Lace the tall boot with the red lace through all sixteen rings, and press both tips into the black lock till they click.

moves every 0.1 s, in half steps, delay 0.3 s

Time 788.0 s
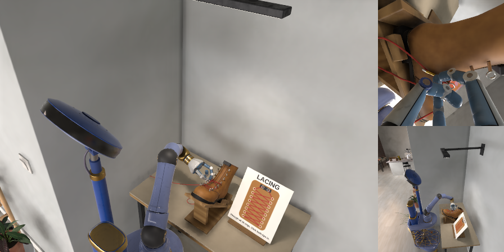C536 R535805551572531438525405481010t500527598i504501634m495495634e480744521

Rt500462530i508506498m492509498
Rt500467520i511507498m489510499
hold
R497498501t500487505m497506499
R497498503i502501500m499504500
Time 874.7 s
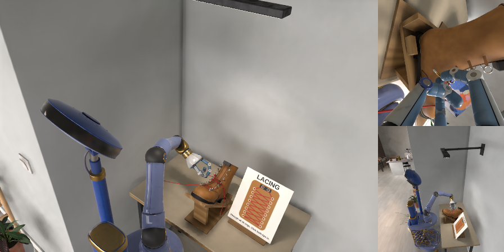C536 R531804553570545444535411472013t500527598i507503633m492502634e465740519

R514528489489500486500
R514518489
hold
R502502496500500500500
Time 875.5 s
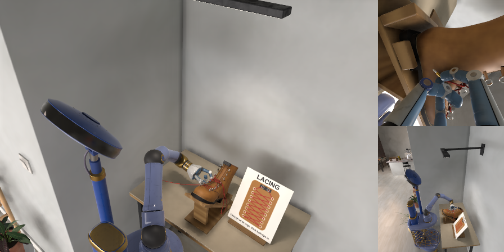C536 R535812550575522438518403486013t500527598i507503633m492502634e463751528

Rt500500501i503502503m498504503
Ri500500502m500503502
Rt500501502m501502502
Ri500500502m502500501
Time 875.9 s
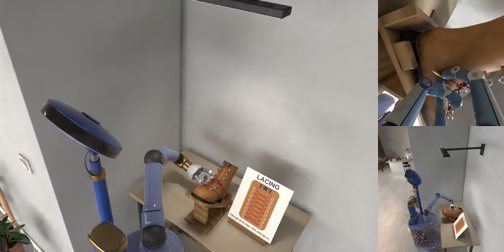C536 R535812550575522438518403486017t500527598i511506636m490504636e463751528

Rt500500498i500500502m502498501
Rt500499499i499500502m501497501
Rm498497502
Rt500499499i500501502m495498503
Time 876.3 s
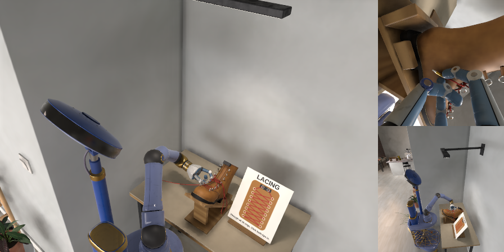C536 R535812550575522438518403486016t500528599i511505638m492504637e463751528

Ri502502503m492501504
Rt500501500i504503503m492502504
Rt500501501i506504504m492503504
Rt500501502i507505504m493505504
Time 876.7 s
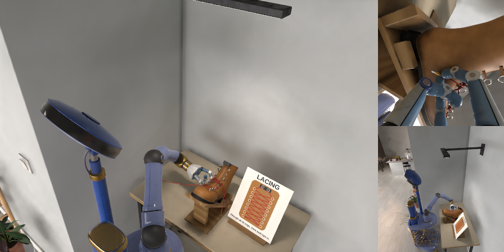C536 R534812551575522438518403486015t500526597i509505639m491502638e463751528

Ri508504504m494506504
Rm494507504
R503498497i504502503m497505503
R497498501498500499500i499500500m500500501
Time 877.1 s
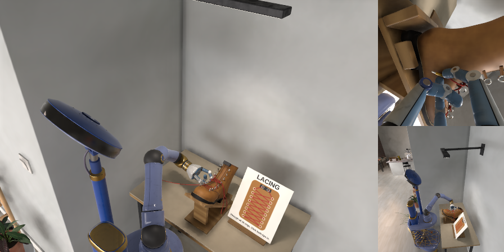C536 R534812551575522438518403486018t500528599i511507640m490503638e463751528

R493498506495502496500t500499500i498499499m500498500
R491500509493502490500t500498500i498499498m499498499
R491504509492500488500t500490511i500500496m499501496
R493504506493500490500t500477523i502502495m497504496
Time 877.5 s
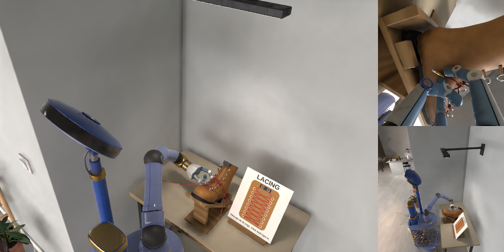C536 R533812551575520437515402488019t500527599i512507641m489504639e462752529

R497502501494502495500t500468526i506504494m494506495
R500500500t500469521i504502496m496505497
Rt500479511
Rt500487506i500500499m500501499
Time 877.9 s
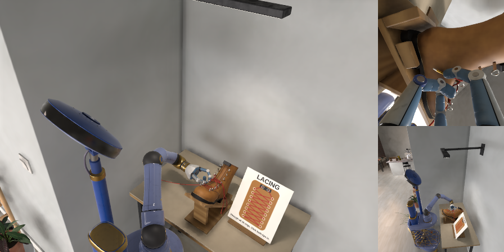C536 R532813552576512436510401493007t500502623i514509634m486507634e461757532

Rt500493503
hold
R500500500t500500503
Rt500504504
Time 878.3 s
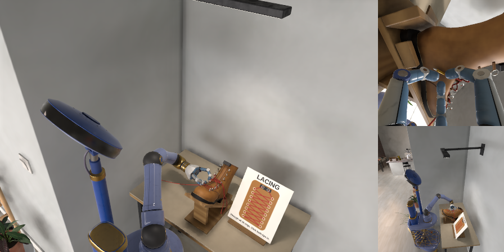C536 R532812553576512436510401493018t500485631i515509633m485509633e461757532

Rt500506501
Rt500510495
Rt500510495
Rt500510495
